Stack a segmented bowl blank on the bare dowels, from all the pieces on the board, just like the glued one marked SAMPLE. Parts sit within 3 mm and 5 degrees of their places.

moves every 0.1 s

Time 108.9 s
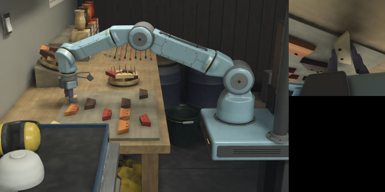C520 R424647634500600500442500581030e501575620

R501473503
R503466506500499500500
R508465516500496500500
R514469528500494500500
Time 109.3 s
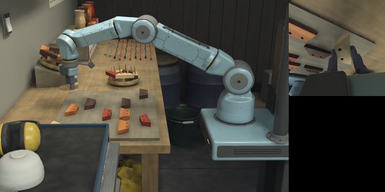C520 R426633639500600500439500579030e504568622

R518476537500493500500
R520482541500491500500
R522488543500490499500
R522492545500491499500
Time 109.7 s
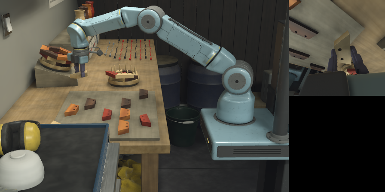C520 R435626658501600500428500570030e511560631

R522494545501491500500
R522497545501491500500
R522498545500491500500e511496521
R523499546500491499500
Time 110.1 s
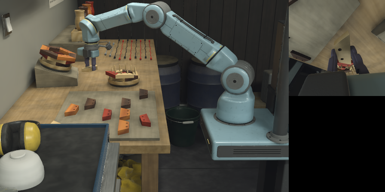C520 R445624678501600501419500559030e516557641

R522500545500490499500
R522500545500490500500
R522502546500491500500
R522502545501491500500
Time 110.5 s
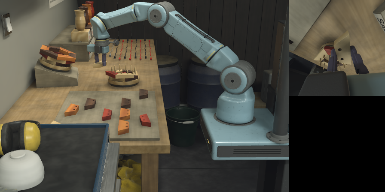C520 R455625698501600501412501547030e521558652

R522502544501492500500
R521503543500493500500
R518505537500495500500
R514506530500497500500
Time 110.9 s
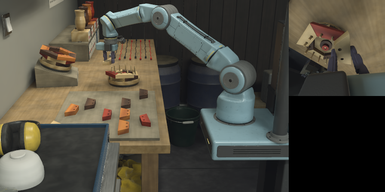C520 R462626714501600502408501539030e525562663

R509505518
R505506510
hold
hold
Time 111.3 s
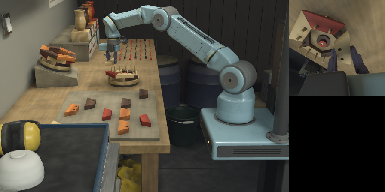C520 R465628719501600502407501538030e526565666

R500500500
hold
R500501500
R500503499
R500505499
R500505499
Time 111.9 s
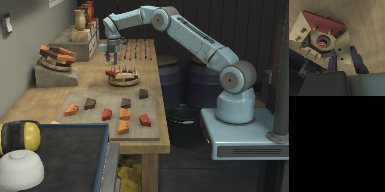C520 R465629719501600502407501538030e526565666

R500505500
R500505500
R500506500
R500506500
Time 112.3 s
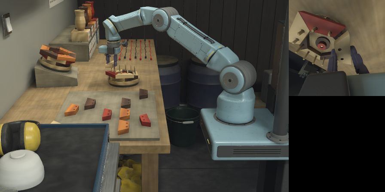C520 R465632719501600502407501538030e526565666

R500506500
R500505500
R500505500
R500505500
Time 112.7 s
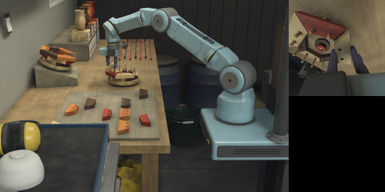C520 R465634719501600502407501538030e526566667

R500506500
R500505500
R500505500
R500505500
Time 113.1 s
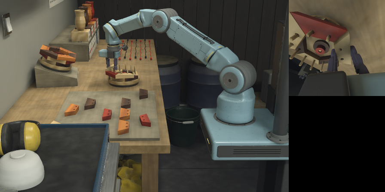C520 R465637719501600502407501538030e525567667

R500506500
R500506500
R500506500
hold
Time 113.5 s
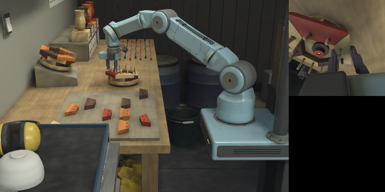C520 R465639719501600502407501538030e525568667

hold
hold
R500500500500499500510
R500500500500499500508
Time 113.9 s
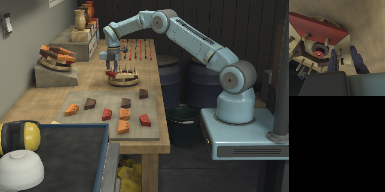C520 R465639719501600502407501538030e525568667

hold
hold
hold
hold
R501493500
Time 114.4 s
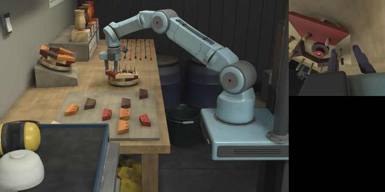C520 R465640719501600502407501537038e525568667

R502485499
R502477499
R501474496500500500503
R504479484
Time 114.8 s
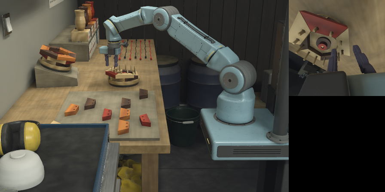C520 R466631718501600502407500537038e527563666

R509486470499499500500
R513490458499497500500
R515494452500496499500
R515496449500494500500
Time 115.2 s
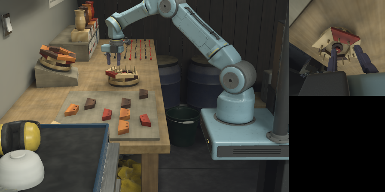C520 R471626701501600501406501534041e533547656

R516497449500493500500
R516497449500493500500
R515498448500493500500
R515498450499493500500
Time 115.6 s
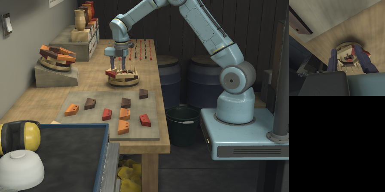C520 R478625679501600502403500524041e540534644

R516499450499494500500
R515499450500494500500
R516499449500493500500
R516499450499493500500
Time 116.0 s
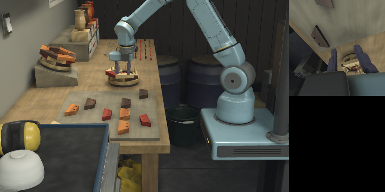C520 R484625660500600502401500515041e547526633

R515500450499493499500
R515501450500493499500
R516501449500493500500
R516502450499493500500
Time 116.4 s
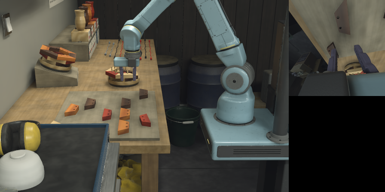C520 R492625635500600501400500503041e553521624

R515502449499493500500
R515503450500494500500
R516504449500494500500
R515506451500493500500
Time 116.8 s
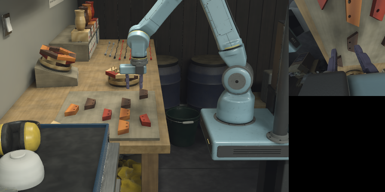C520 R499626612500600501400500493041e557518615

R515508451499493500500
R516511451499494500500
R515514454500496500500
R511517463500497500500
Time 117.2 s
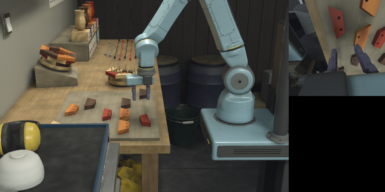C520 R505630594500600500401500485041e556518608

R508519473
R504516485
R502512493
R501507499
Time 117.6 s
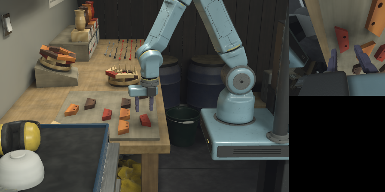C520 R508638583500600500402500483041e551521604

hold
R500500500
hold
hold
R499504500
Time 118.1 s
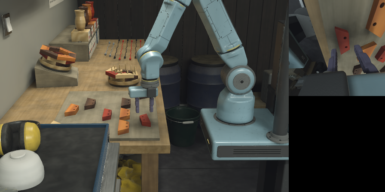C520 R508639583500600500401500483041e551521604

R499508499
R499512498
R499513499500501500500
R499513500
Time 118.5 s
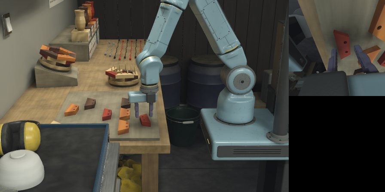C520 R507644583500600500401500484041e546523603

R500512500
R499511499
R498508500500500500460
R499505500
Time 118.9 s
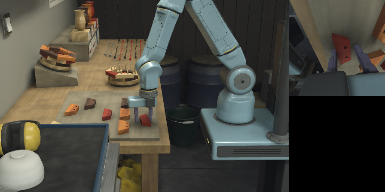C520 R507648583500600500401500484039e542526601

hold
R500501500
hold
hold
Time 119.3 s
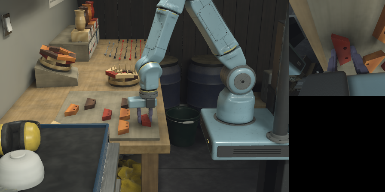C520 R507649583500600500401500484030e542526601

hold
hold
R500493500
R500484501
R500473504e523487506
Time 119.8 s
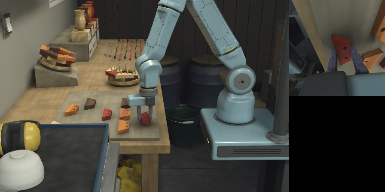C520 R507645583500600500401500484030e544524602

R499466510e529484509
R498467524500502500500
R496473537500504500500
R495480546500506500500
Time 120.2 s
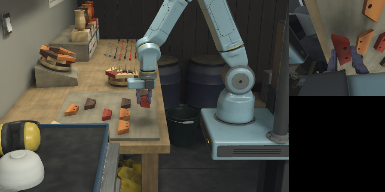C520 R506632593500600500401500487030e557518608

R495485549500507500500
R495489551500508500500
R495493552500508499500
R495495551501507499500
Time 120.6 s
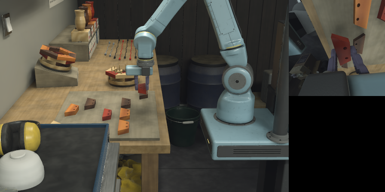C520 R504626615500600500400500498030e561517616

R495496552501508500500
R495498552500508501500
R495499553500508500500
R495499553501507500500
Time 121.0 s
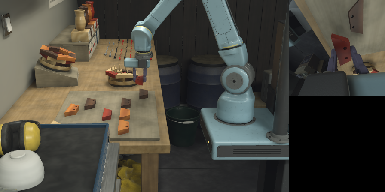C520 R502625635500600500400500509030e559518623

R495499553501507500500
R494500553500508500500
R494501552500508500500
R495501553500508500500
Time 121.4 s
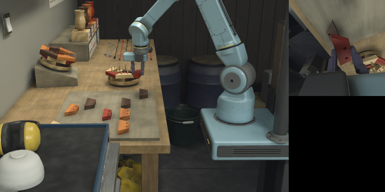C520 R499625661500600500402500521030e555522633

R495501553500507500500
R495501552501507500500
R495502553501508500500
R495503551500507501500
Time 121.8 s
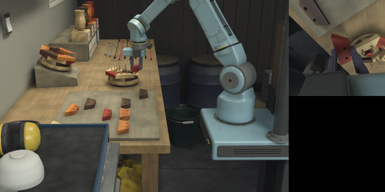C520 R497626684501600501405500533030e551528644

R495503549500505501500
R496504544501503500500
R497505535501502500500
R498506523
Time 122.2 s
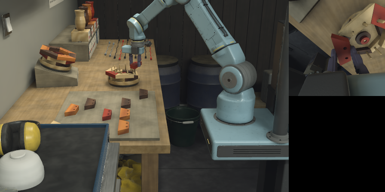C520 R495628703500600501408500538030e547536655

R499506512
R499503505500500500500
hold
hold
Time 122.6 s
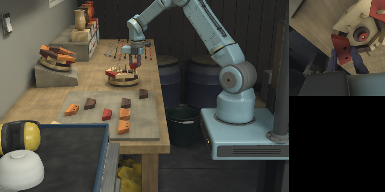C520 R495629707500600501408500538030e546538657

R500500499
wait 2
R500501500
R500503500
R500505501500500499500
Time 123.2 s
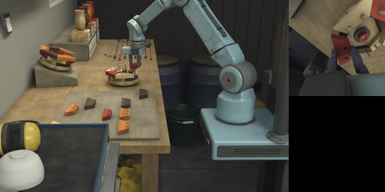C520 R495630707500600501408500538030e546538658

R500505501
R500505500
R500505499
R500506500
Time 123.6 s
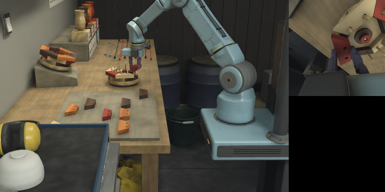C520 R495632707501600501408501538030e545539658

R500506500
R500506500
R500505500
R500505500
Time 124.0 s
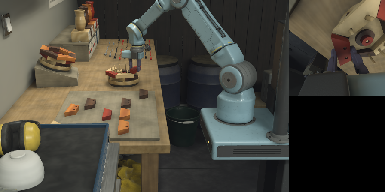C520 R495635707501600501408501538030e544540659

R500505500
R500506500
R500506500
R500505500
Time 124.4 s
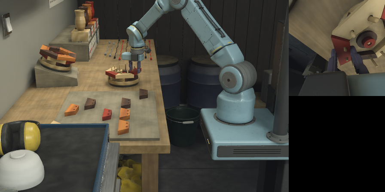C520 R495637707501600501408501538030e544541660

R500505500
R500506500
R500505500
hold
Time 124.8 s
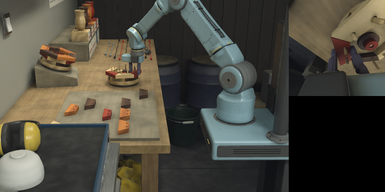C520 R495639707501600501408501538030e543542660

hold
R500501500500500500510
R500501500500500500508
hold
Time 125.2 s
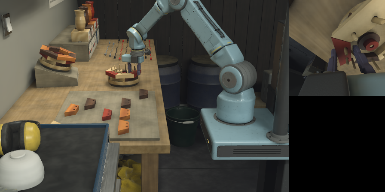C520 R495640707501600501408501538038e543542660

hold
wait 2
R501493500
R502485499
R502477499
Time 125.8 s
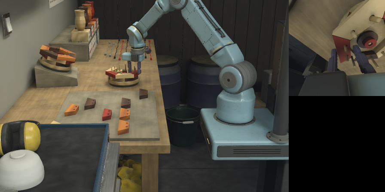C520 R495637707501600501408501538038e544540659

R500474498500500500503
R497478488
R494485475500499500500
R492490462500497500500e500486476
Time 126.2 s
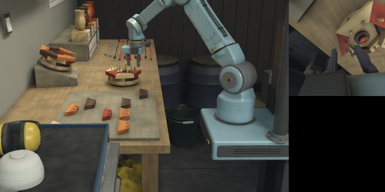C520 R494627701501600501407500538041e547535654

R490493455500496500500e499486473
R489495451500495500500e500487474
R489497450499494500500e500489476
R489498450499494500500
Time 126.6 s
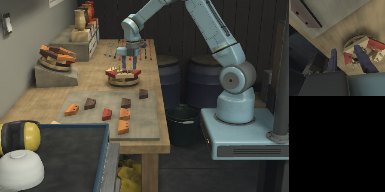C520 R489625680500600501405500531041e547530643

R488498450500494500500
R489499450500494500500
R489499451500494500500
R489500451500494500500
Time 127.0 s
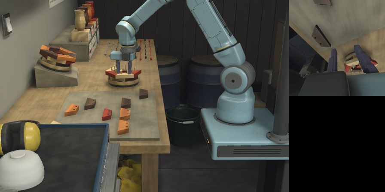C520 R485624658500600501402500522041e546526633

R489500450500494500500
R489501450499494500500
R489502450499494500500
R489502451500494500500
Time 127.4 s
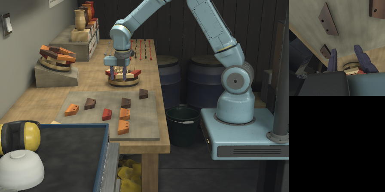C520 R480625636500600500401500513041e545525625

R488503449500494500500
R488506451500494500500
R489508452500494500500
R490511453500494500500
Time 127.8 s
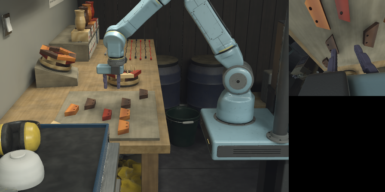C520 R475627614500600501400500503041e540527616

R490515456499496500500
R492519464499497500500
R494519474
R497516487
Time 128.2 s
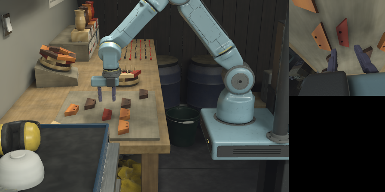C520 R471635598500600500400500498041e533532610

R499512496
R500506499
hold
R500500500
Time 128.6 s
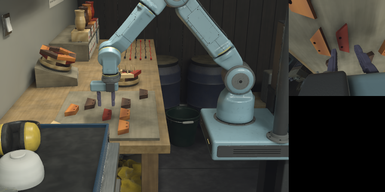C520 R471638597500600500400500498041e531533609

hold
R500501500
R500504499
R499508499
R499512498500501500500
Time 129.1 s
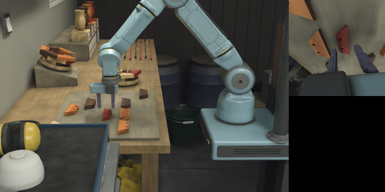C520 R471640597500600500400500498041e530534609

R499514498
R500515499
R500514500
R499511500
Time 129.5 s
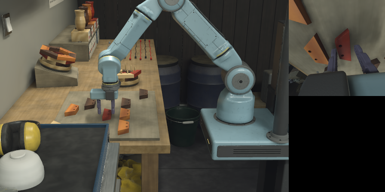C520 R471647596500600500400500499041e527537609

R499508500500500500460
R499505500
R500503500
hold
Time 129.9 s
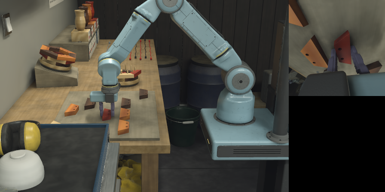C520 R470649596500600500400500499031e525538608

hold
hold
hold
R500494500
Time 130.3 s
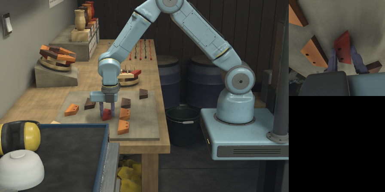C520 R470648596500600500400500499030e525538608

R500485501
R500473505
R500465511500502500500
R500465524500506500500
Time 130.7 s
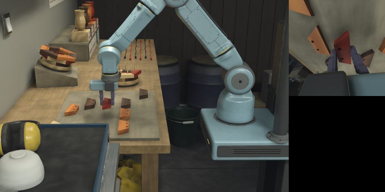C520 R470636600500600500400500502030e531533610

R501472536500510500500
R502479545500514500500
R502485547500517500500
R501489549500518499500
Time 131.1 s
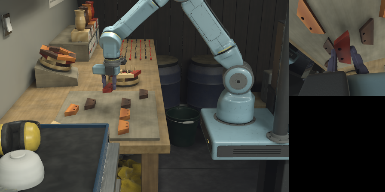C520 R471627619500600500403500524030e537529617

R502492549500518499500
R502495550500518500500
R502496550501518500500e500502513
R502497550501518500500e498504513
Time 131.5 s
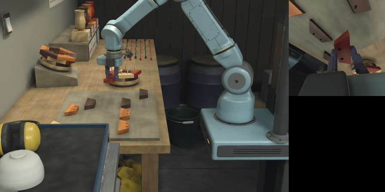C520 R472625641500600500413500549030e538529624

R502498549500518500500e498506516
R502498551500518500500
R501499550500518500500
R502500548500517500500
